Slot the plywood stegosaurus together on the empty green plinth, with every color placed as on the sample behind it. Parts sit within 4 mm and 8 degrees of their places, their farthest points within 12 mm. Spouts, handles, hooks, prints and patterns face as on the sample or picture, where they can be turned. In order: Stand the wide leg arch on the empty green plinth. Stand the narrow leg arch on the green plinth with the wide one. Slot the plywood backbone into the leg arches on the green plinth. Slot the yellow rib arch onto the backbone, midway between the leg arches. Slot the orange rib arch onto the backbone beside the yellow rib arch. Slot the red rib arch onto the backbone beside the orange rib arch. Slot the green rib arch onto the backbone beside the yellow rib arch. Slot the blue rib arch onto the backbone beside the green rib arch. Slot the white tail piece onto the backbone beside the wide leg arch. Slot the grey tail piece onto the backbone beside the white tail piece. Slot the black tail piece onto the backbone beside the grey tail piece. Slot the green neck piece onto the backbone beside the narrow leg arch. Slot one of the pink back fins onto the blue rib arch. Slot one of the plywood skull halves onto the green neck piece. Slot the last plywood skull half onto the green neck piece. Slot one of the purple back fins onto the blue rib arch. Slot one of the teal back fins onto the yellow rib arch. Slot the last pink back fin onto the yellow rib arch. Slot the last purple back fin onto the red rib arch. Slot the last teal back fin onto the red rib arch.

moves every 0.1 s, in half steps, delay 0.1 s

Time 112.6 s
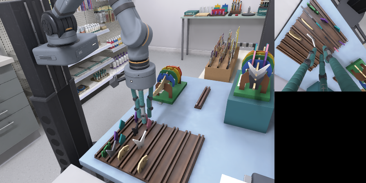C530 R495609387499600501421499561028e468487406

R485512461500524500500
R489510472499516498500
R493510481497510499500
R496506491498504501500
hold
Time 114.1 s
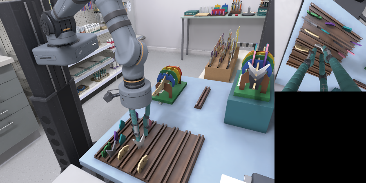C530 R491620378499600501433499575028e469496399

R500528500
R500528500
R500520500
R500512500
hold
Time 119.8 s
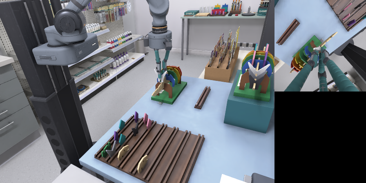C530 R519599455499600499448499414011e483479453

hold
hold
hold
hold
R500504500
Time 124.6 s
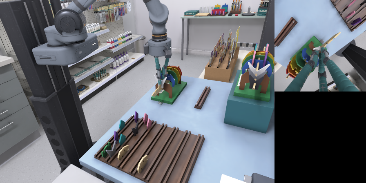C530 R519607455499600500448500414011e487483453

R500510500509498495500
R501512502498500501500
R502512506486500509500
R502512506497500503500
R500512500512500493500
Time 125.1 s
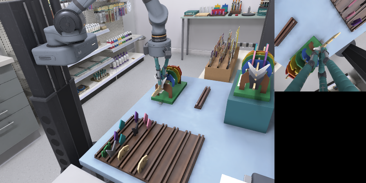C530 R519607455498600498449497414011e488484454

R497510499509500495500
R500508500497500503500
R504506505493500505500
hold
R500508500
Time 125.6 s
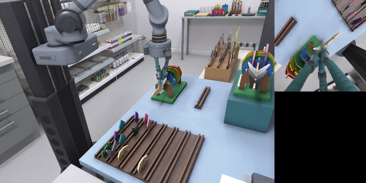C530 R519608455499600500449499414011e488484453

hold
hold
hold
hold
hold
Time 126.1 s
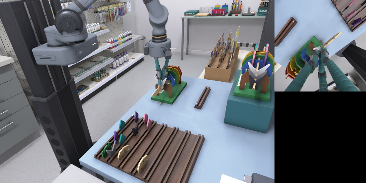C530 R519608455499600500449500414011e488484453

R500504500
R500500500500500500510
R501500502500500500507
hold
hold
R500498500
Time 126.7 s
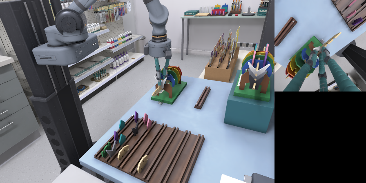C530 R519608455500600500449500414018e488484453

R500488500
R500476500
R500456500
R497442497500502500500
R484444476500512500500
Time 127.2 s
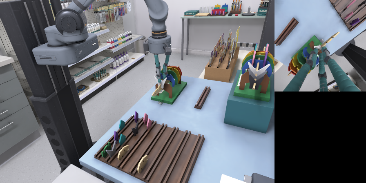C530 R519602455500600500448500414018e485480453

R471456451501524502503
R460482434501534502500
R457506426501538502500
R457518426500538500500
R457520426500538500500
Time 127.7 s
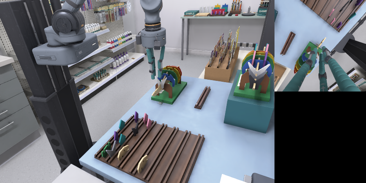C530 R510594440499600501427500432021e474473442

R455518427498538501500
R455518427498538501500
R457518426500538500500
R455520427501538502500
R454518425498538501500
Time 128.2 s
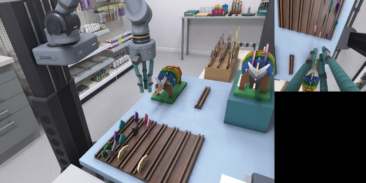C530 R497599420500600501407500463021e468475428

R457518426498538501500
R456518429500538500500
R457518426500538500500
R456518425498538501500
R455518427498538501500
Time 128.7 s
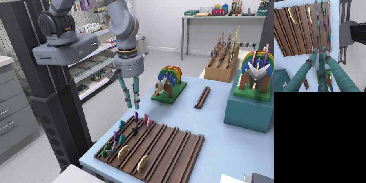C530 R485605400499600501400499499021e462479413

R456518429498538501500
R457518426498538501500
R455518427498538501500
R456518429500536500500
R462516440500530500500
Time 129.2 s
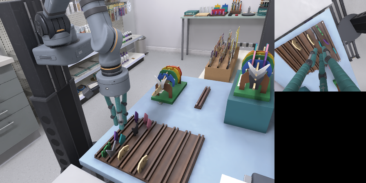C530 R472610380499600501406499535021e453484398

R471514451498524501500
R481512467498518501500
R488508481498510501500
R495504491498504501500
hold
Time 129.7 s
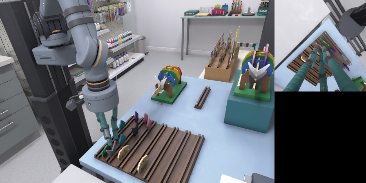C530 R466613370499600501414499551021e450487393

hold
hold
R502508499
R502516499
R500518500
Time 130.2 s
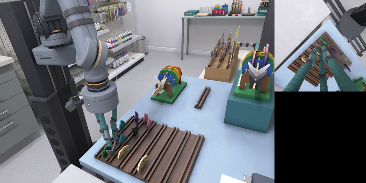C530 R466614370499600501414499551021e451489392

R501518502
R501522502
R500524500
R500526500
R500524500
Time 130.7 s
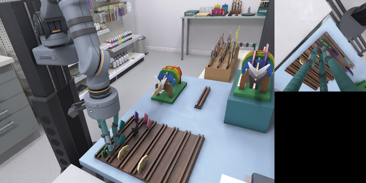C530 R466620370499600501414499551021e452494390

R500524500
R500524500
R502518499
R502510499
R500504500
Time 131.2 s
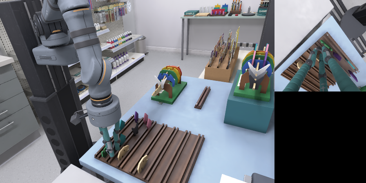C530 R466626370499600501414499551021e454498388

hold
hold
R500500500500502500479
hold
hold
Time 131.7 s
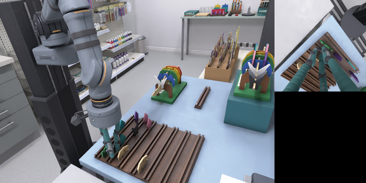C530 R466626370499600501415499552021e454498388

hold
hold
hold
hold
hold
hold
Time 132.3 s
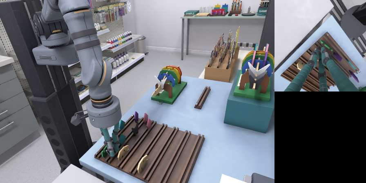C530 R466626370499600501415499552012e454498388

hold
hold
hold
R500490500
R500476500
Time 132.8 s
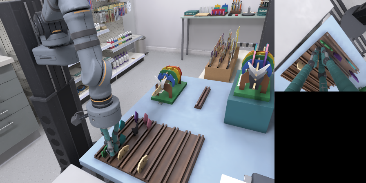C530 R466626370499600501415499552011e454498388

R500458500
R501442504500498500500
R510432520500488500500
R523432538502478499500
R533448554503470501500
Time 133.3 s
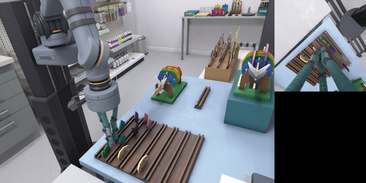C530 R469610374500600500410500544011e451484397

R536468561501466502500
R539482562501464502500
R539488564502464499500
R538490565502464499500
R539490564500464500500
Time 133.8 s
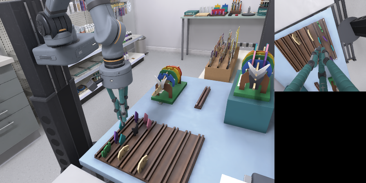C530 R478604389499600500401499515011e457479407

R539490564500464500500
R539490562500464500500
R537492563503464501500
R537490563503464501500
R539490562500464500500
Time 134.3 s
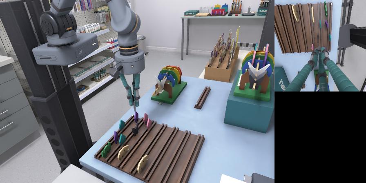C530 R490601408499600500403499477011e465475422

R539490564500464500500
R539490564502464499500
R539490562502464499500
R537490563500466500500
R537490563500466500500
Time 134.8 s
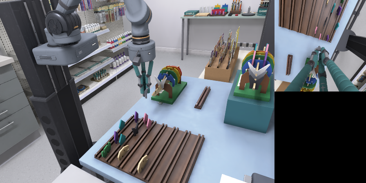C530 R501598426499600499416499445011e472474434

R539490562502464499500
R539490564503464501500
R539492562500464500500
R536494561500464500500
R530506551500472500500
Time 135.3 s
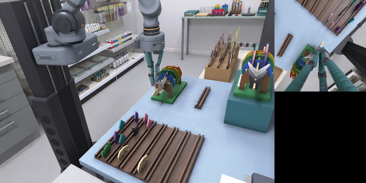C530 R511596443498600499440498420011e478474446

R522518536502480499500
R514524520502488499500
R505524507
hold
hold
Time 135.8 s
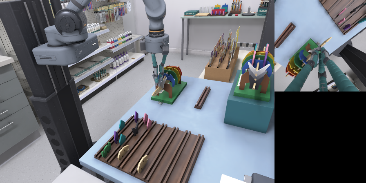C530 R515601448498600500449499414011e483478449

R500500500
hold
hold
R500504500498500501500
R500510500
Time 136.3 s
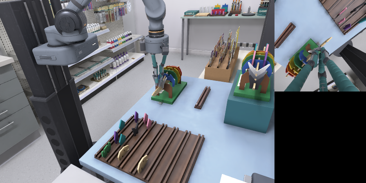C530 R515601448498600500448499414011e483478449

R500514500
R500516500
R500514500
R500510500
R501510502
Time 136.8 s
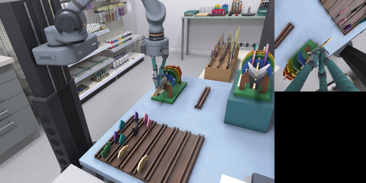C530 R514604448498600499448498414011e485480449

hold
hold
hold
R501506504507498495500
R501506502509500495500
R501506504498500501500
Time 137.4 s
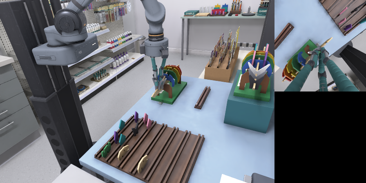C530 R514604448499600500449499414011e485480449

R503506507488500509500
R503504507499500503500
R501504502514500492500
R499506498511500494500
R501506502496500501500
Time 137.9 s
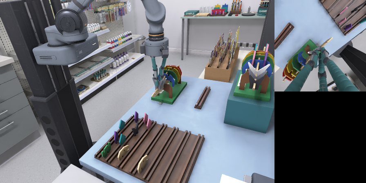C530 R514605448500600502448502415011e484480448

hold
R504502505
hold
hold
hold
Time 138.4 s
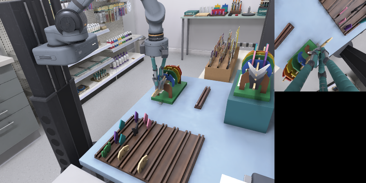C530 R514605448499600499448498414011e485480449

hold
R501502502506498498500
R500502500509500495500
R501504502498500501500
R502502506486500509500
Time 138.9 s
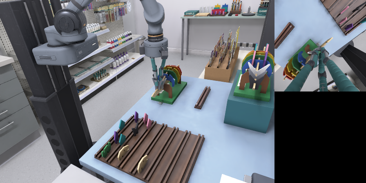C530 R514605447501600502448502414011e485480448

R502502506497500503500
R499502498512500493500
R497504497511500494500
R500504500496500501500
hold
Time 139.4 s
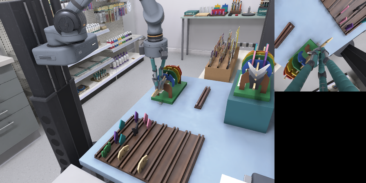C530 R514605447500600502449501414011e485480449

hold
hold
hold
hold
hold
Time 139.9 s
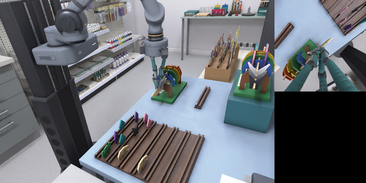C530 R514604448499600499449499414011e485480449

R500502500506500498500
R500502500509500496500
R501504502499500503500
R502504506486500508500
R502502506496500501500
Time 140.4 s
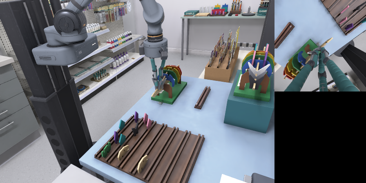C530 R514605448498600499449498414011e486480451

R500502500512500493500
R499504496509500496500e499498485
R500504500496500501500e514498514
R504502505
R504502505496500501500
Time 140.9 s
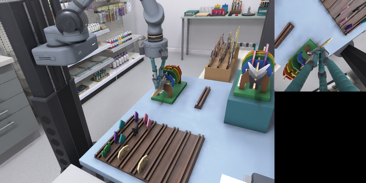C530 R514604448499600499449499414011e486479450

R500504500
hold
hold
hold
R501502502506500498500
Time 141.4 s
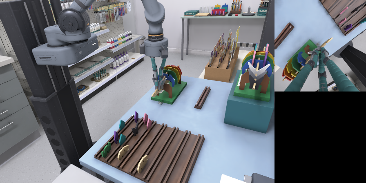C530 R514604448499600498449498414011e487479450

R500502500509500496500
R501504502499500503500
R502504506488500507500
R501504504496500501500
R500504500512500493500
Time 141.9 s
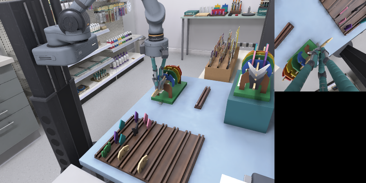C530 R514604448497600496449496414011e487479451

R499504496509500496500
R502504499497500503500
hold
hold
hold
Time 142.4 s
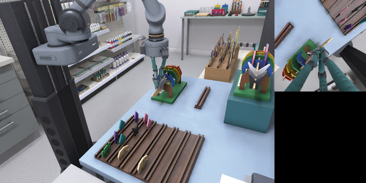C530 R514604448498600499449498414011e487479450

hold
hold
hold
R500502500505500496500
R500502500509500495500
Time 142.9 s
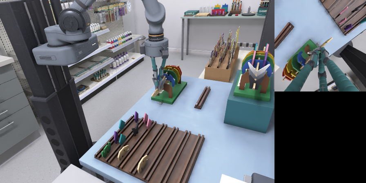C530 R514604448499600500449499414011e486479449

R501504502496500501500
R502504506486500509500
R502502506497500503500
R499502498512500493500
R499504496511500494500
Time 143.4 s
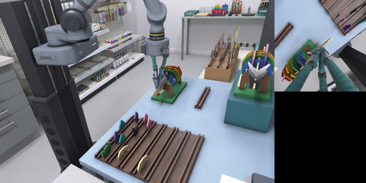C530 R515604449498600499449498414011e486479449

R499504498496502501500
R503502503
hold
hold
hold
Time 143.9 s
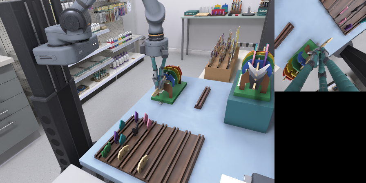C530 R514604448499600499449498414011e487479450

hold
hold
R500502500506500498500
R500504500509500495500
R501504502496500501500
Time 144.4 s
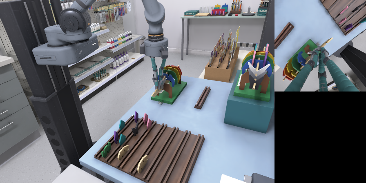C530 R514605448500600502448501414011e486479448

R502504506486500509500e529504536
R504502505497500503500
R500502500512500493500
R499504496511500494500
R499504498496500501500
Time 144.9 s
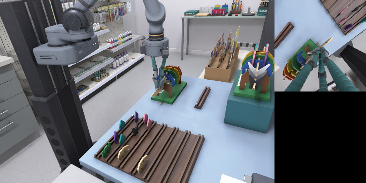C530 R514605448500600502449502414011e487478449

hold
hold
hold
hold
hold
